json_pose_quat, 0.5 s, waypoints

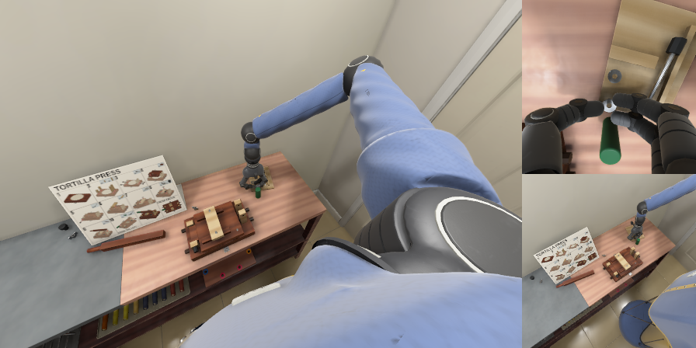R 665 -309 908, 0 0 -100, -17 -99 0, 10, tips 0 -19 158, 15 14 159, -15 14 160. Base. Head -30 49. Camera 126 -47 1707, 57 -32 -76, -50 -87 0
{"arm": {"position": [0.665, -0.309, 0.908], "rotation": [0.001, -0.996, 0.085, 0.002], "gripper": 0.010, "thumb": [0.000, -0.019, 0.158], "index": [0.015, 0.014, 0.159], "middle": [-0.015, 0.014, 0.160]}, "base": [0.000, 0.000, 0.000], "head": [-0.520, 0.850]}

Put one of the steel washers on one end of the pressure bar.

{"arm": {"position": [0.638, -0.198, 1.003], "rotation": [0.000, -0.996, 0.084, 0.003], "gripper": 0.000, "thumb": [0.000, -0.016, 0.157], "index": [0.015, 0.012, 0.158], "middle": [-0.015, 0.011, 0.159]}}
